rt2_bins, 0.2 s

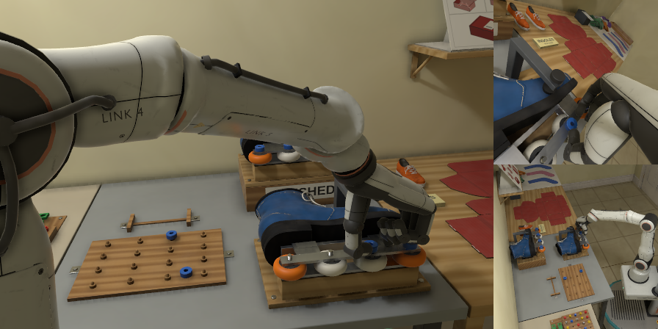R 527 -328 92, 0 1 -100, 57 -82 0, 16, tips 21 38 155, 25 90 156, 9 62 105, -14 57 94, -30 55 85. Base. Camera -110 -239 516, 90 20 -38, 19 -98 -5

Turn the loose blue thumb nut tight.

0 134 143 128 128 128 128 232 128 128 128 128 128 129 128 128 128 128 128 128 128 128 128 128 128 128
